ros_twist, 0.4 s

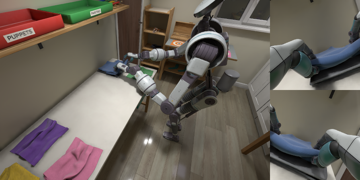R 779 -77 872, 55 24 -80, 82 2 58, 8, tips 22 44 153, 30 72 154, 6 72 154. L 771 110 869, 57 -19 -80, -82 -4 -57, 8, tips 22 -45 153, 29 -73 154, 5 -73 154. Base. Camera 179 1084 1649, 27 -68 -68, -92 -40 4

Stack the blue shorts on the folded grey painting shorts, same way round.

right_twist: {linear: {x: -0.005, y: 0.001, z: 0.004}, angular: {x: 0.00, y: 0.00, z: 0.00}}
right_gripper: {position: 0.023}
right_thumb: {thumb_x: 0.000, thumb_y: -0.018, thumb_z: 0.000}
right_index: {index_x: 0.000, index_y: 0.011, index_z: 0.000}
right_middle: {middle_x: 0.000, middle_y: 0.011, middle_z: -0.002}
left_twist: {linear: {x: -0.004, y: -0.001, z: 0.005}, angular: {x: 0.00, y: 0.00, z: 0.00}}
left_gripper: {position: 0.023}
left_thumb: {thumb_x: 0.000, thumb_y: 0.018, thumb_z: 0.000}
left_index: {index_x: 0.001, index_y: -0.011, index_z: 0.000}
left_middle: {middle_x: 0.000, middle_y: -0.012, middle_z: 0.000}
cmd_vel: {linear: {x: 0.000, y: 0.000}, angular: {z: 0.000}}
